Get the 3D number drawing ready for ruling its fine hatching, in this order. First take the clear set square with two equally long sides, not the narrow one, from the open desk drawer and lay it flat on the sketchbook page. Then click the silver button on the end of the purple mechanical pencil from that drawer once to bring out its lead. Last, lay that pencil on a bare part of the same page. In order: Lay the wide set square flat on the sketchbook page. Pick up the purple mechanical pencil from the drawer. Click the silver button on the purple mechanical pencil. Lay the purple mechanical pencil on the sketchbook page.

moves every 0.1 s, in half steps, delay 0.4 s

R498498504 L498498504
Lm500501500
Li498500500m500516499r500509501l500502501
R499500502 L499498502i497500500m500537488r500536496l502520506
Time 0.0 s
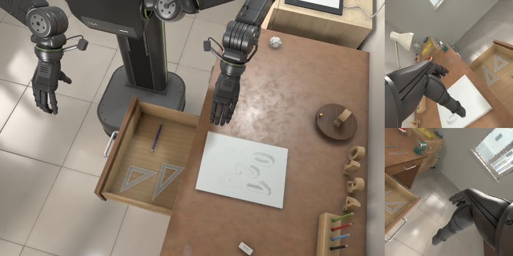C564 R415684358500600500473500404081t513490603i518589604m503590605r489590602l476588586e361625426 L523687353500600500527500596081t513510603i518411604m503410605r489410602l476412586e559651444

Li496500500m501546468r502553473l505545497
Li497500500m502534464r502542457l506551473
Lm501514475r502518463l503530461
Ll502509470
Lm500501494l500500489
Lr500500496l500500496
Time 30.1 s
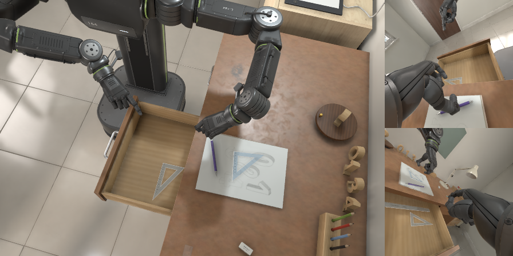C564 R456717368526591466555458428000t527566579i524592602m504533554r492532550l482531546e360661402 L521723353497599511597501526027t513488590i513434591m505463562r492467556l482467550e563682424

done
